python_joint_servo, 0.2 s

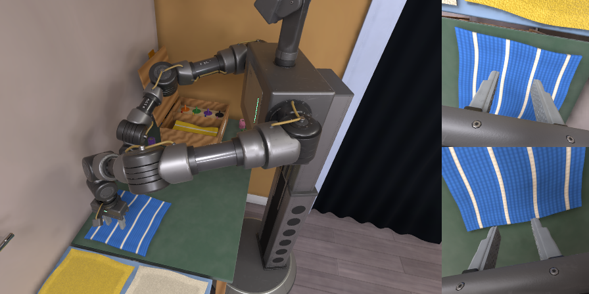R joints 84 -11 -121 59 -61 10 95, 548 15 101, 0 0 -100, 93 -37 0, 45. L joints 85 11 -121 60 -59 11 -147, 614 184 102, -1 0 -100, 93 -36 -1, 46. Torso joints 842. Base. Camera 339 769 969, -11 -75 -65, -99 10 6
right.servo_j([1.462, -0.189, -2.109, 1.028, -1.066, 0.166, 1.664])
right.gripper.move(0.045)
left.servo_j([1.483, 0.189, -2.118, 1.055, -1.033, 0.192, -2.572])
left.gripper.move(0.046)
torso.move(0.842)
base.move(0.000, 0.000, 0.000)

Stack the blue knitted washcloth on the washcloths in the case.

right.servo_j([1.407, -0.232, -2.155, 0.895, -1.036, 0.201, 1.596])
left.servo_j([1.432, 0.157, -2.144, 0.956, -0.994, 0.207, -2.604])
